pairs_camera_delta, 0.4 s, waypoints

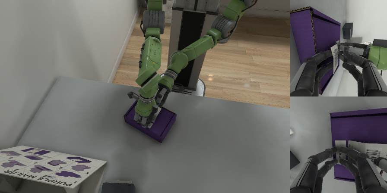R -4 113 851, -6 69 72, 54 -58 61, 3, tips 19 -10 146, 18 9 146, -18 9 146, -18 -10 147. L 41 41 874, -49 86 -12, -24 -27 -93, 22, tips 18 18 147, 18 -19 146, -18 -19 147, -18 19 146. Base. Camera 1643, -3 -57 -82

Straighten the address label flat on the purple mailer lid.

R: position x=+1 y=+4 z=+12 rotation rx=+0.5 ry=+0.3 rz=-0.1 grip=+13 thumb thumb_x=+0 thumb_y=+0 thumb_z=+0 index index_x=+0 index_y=+13 index_z=+4 middle middle_x=+0 middle_y=+11 middle_z=+4 ring ring_x=+0 ring_y=+0 ring_z=+0 | L: position x=+10 y=-13 z=+8 rotation rx=+0.4 ry=-0.4 rz=-0.2 grip=+7 thumb thumb_x=+0 thumb_y=+1 thumb_z=+0 index index_x=+0 index_y=-7 index_z=+1 middle middle_x=+0 middle_y=-1 middle_z=+0 ring ring_x=+0 ring_y=+0 ring_z=+0 | base forward=+0 left=+0 turn_left=+0.0
